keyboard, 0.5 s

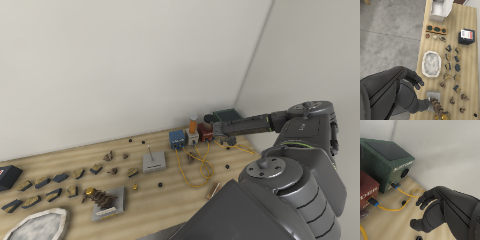R 273 598 440, -4 99 12, 96 0 27, 30, tips 12 18 105, 20 61 105, 5 60 105, -8 33 56, -18 33 50. L -480 345 -41, 19 57 80, 44 -78 45, 30, tips 12 -18 104, 20 -60 105, 5 -61 105, -8 -34 55, -18 -33 50. Base. Head -36 43. Camera 1577, 0 68 73, 100 0 0

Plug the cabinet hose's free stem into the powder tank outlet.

esc
